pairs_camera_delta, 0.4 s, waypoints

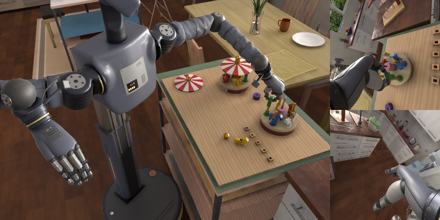R -241 141 720, 5 74 67, 76 40 -51, 96, tips 15 -12 123, 21 106 124, 4 106 125, -13 107 122, -28 104 102. L 513 -54 1315, 7 55 83, -89 -34 30, 5, tips 15 -31 124, 16 -59 126, 7 -45 63, -10 -43 56, -22 -42 51. Base. Camera 1903, -5 -74 -67

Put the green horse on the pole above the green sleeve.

R: position x=+0 y=+0 z=+0 | L: position x=+1 y=+4 z=+4 rotation rx=+0.0 ry=-0.1 rz=+0.1 grip=-5 thumb thumb_x=+1 thumb_y=-12 thumb_z=-4 index index_x=+2 index_y=+13 index_z=-4 middle middle_x=+0 middle_y=+0 middle_z=+0 ring ring_x=+0 ring_y=+0 ring_z=+0 little little_x=+0 little_y=+0 little_z=+0 | base forward=+0 left=+0 turn_left=+0.0
